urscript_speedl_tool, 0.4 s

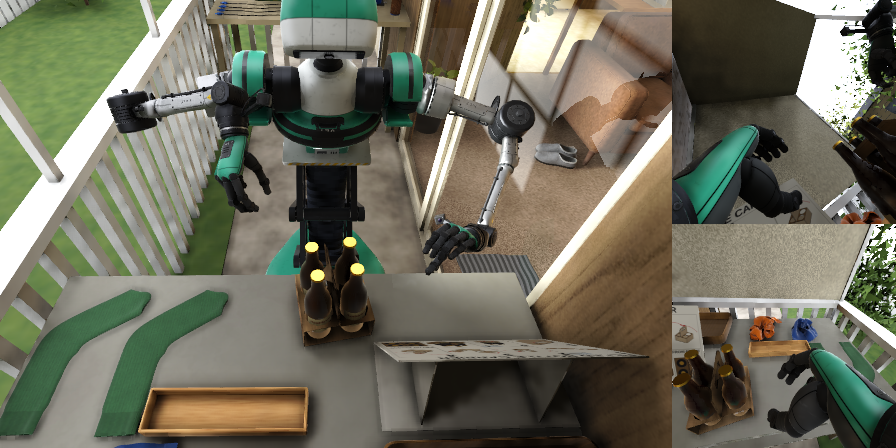R -153 579 592, 47 86 -21, -42 0 -91, 44, tips 15 17 124, 24 76 125, 6 76 125, -10 40 66, -22 39 60. L 219 646 482, -68 16 -72, 20 98 3, 57, tips 15 -10 124, 21 -83 126, 4 -83 125, -13 -83 122, -28 -85 109. Base. Camera 865, 2 74 67, 100 -3 0

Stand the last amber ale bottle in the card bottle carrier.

halt
